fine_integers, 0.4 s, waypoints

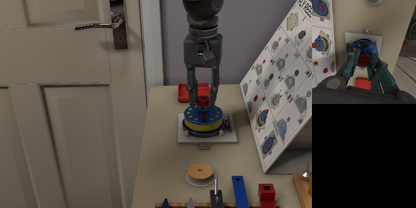R 811 105 94, 0 0 -100, -89 46 0, 31. Camera 522 -711 548, 18 86 -48, 97 -24 -6
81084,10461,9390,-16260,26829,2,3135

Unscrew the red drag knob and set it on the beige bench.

81021,10440,9365,-22752,21609,-8,2338
